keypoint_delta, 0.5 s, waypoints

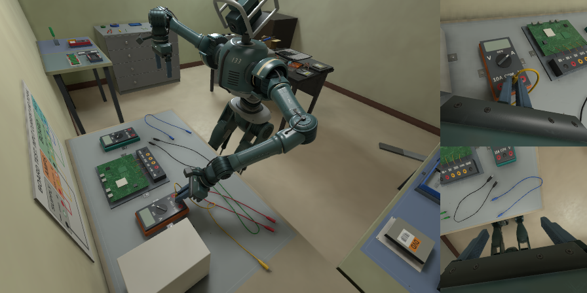R -240 384 959, 0 100 0, -57 0 82, 110. L -110 645 445, -72 69 -8, -10 0 99, 10. Base. Camera 709, 4 66 75, 100 -6 0

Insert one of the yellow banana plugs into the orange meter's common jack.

R500500500 L499515500503502491501502509 B499501500
